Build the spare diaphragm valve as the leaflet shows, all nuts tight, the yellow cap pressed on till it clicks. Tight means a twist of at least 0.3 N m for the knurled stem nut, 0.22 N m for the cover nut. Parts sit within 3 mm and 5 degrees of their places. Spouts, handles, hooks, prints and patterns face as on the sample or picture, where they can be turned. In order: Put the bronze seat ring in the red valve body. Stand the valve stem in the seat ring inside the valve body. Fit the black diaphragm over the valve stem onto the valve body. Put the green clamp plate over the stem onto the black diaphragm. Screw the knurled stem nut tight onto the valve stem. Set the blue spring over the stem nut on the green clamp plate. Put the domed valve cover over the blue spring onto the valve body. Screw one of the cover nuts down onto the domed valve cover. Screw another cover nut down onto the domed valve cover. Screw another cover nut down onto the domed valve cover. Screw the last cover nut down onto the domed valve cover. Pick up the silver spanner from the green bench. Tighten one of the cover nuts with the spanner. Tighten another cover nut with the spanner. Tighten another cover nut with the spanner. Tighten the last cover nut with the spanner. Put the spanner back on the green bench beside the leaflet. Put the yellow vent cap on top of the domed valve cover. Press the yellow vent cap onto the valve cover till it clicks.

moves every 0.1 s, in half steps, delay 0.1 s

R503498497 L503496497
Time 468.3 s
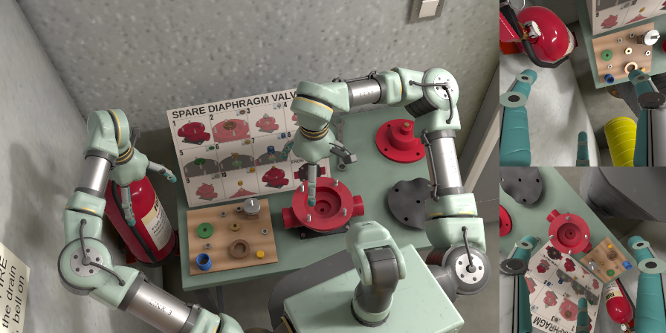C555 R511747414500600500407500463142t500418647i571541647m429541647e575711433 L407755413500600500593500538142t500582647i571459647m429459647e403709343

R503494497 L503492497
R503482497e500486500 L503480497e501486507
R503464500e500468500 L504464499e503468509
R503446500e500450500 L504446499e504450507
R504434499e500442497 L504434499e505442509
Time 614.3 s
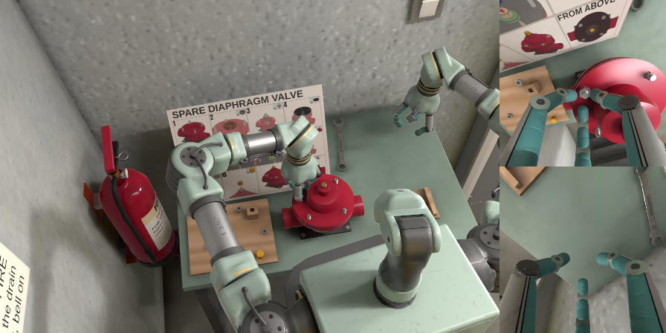C555 R588800485489599501455494589047t500469647i527516646m473516647e630742422 L503795432500600501593500537022t500521647i516491646m484491646e446715396

L542498532t500497499
L529498536i499501500
L499498525t500501500
L467500515i497506499
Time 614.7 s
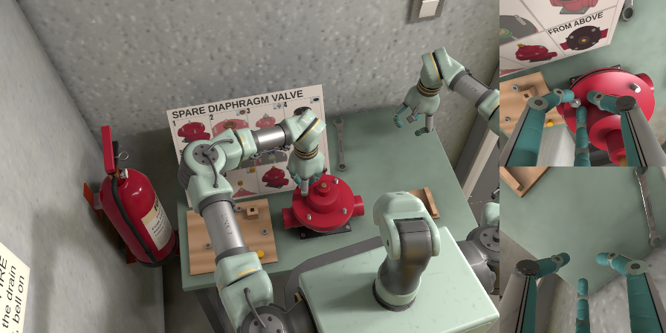C555 R588800485489599502455493589047t500469647i527516646m473516647e630742422 L508795437500600500593500537022t500516646i518488647m484488647e452716399

L445498509t500502501i499502500m500503500
L448498500m503500500
L471498481m507497499
L500500462m508499499
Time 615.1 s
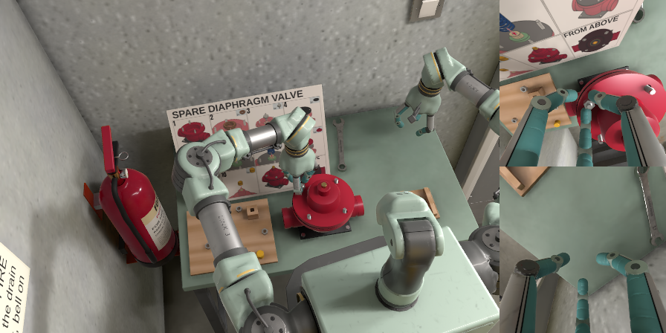C555 R588800485489599502455493589047t500469647i527516646m473516647e630742422 L501795438500600500593500537023t500518647i516491647m480492648e448716397

L520498445m505499499
L525498448t500497499m501499500
L526500478t500494498m499499500
L529500516t500495498
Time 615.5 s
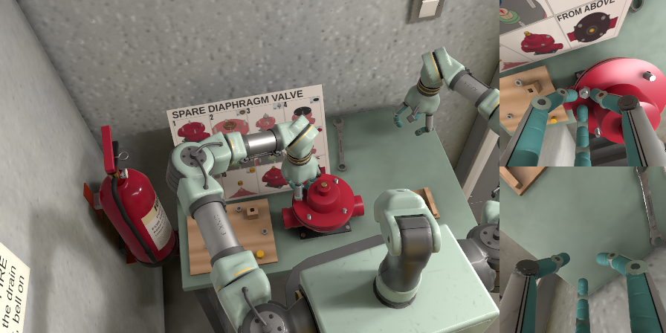C555 R588800485489599501455494589047t500469647i527516646m473516647e630742422 L503795432500600501593500537021t500520648i516491647m485491647e446715396

L542500532
L530498535
L499498525t500501500i500505499
L467500515t500502501i499506499
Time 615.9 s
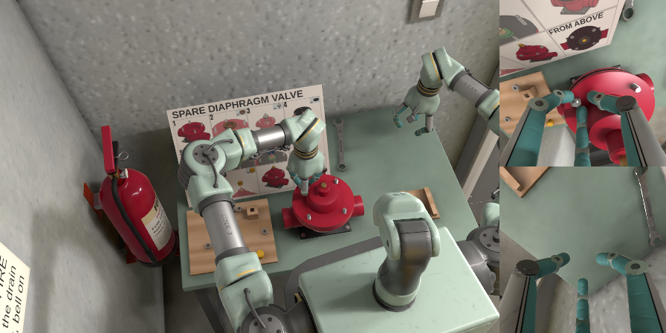C555 R588799485489599502455493589047t500469647i527516646m473516647e630742422 L508795436500600500593500537022t500516646i517485648m484489647e452716399

L446498510i500503499m500503500
L448498500m504500499
L471498481i500501500m508497499
L500500462i500499500m508500498
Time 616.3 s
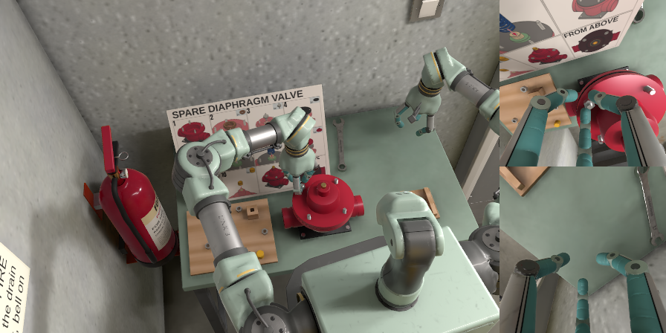C555 R588800485489599502455493589047t500469647i527516646m473516647e630742422 L501795438500600500593500537022t500518647i516492646m480491647e448716397

L520498445m502500499
L525500448m500499500
L527500477t500494497
L524498513t500495498
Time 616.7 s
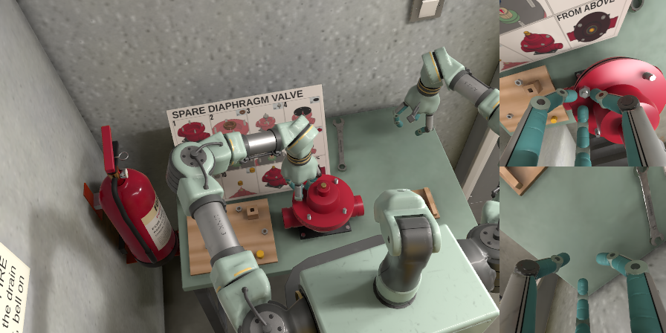C555 R588800485489599501455494589047t500469647i527516646m473516647e630742422 L504795432500600501593500537021t500520647i516491646m484491646e446715396

L525498526
L515498527
L508498517t500501501i500504500
Lt500502501i500505500
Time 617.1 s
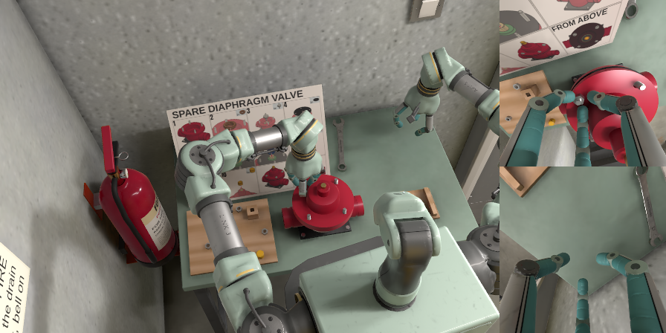C555 R588800485489599502455493589047t500469647i527516646m473516647e630742422 L507796436500600500593500537021t500517646i517488647m484491646e451716398

hold
Li499503499m500501500
hold
L496498501i498502499
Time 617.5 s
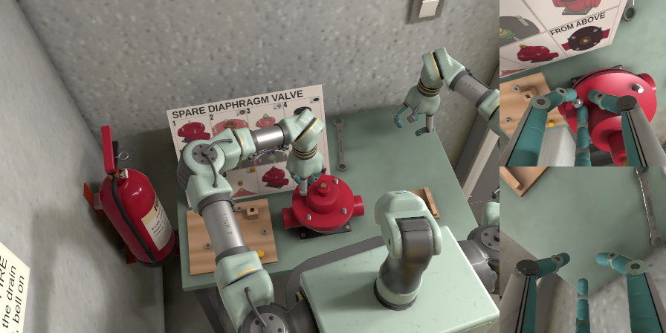C555 R588800485489599502455494589047t500469647i527516646m473516647e630742422 L507796437500600500593500536022t500518647i517491647m483490647e451716398

L489498505m501501500
L474498511i499500500
L457498513i500499500
L456498506m504499499
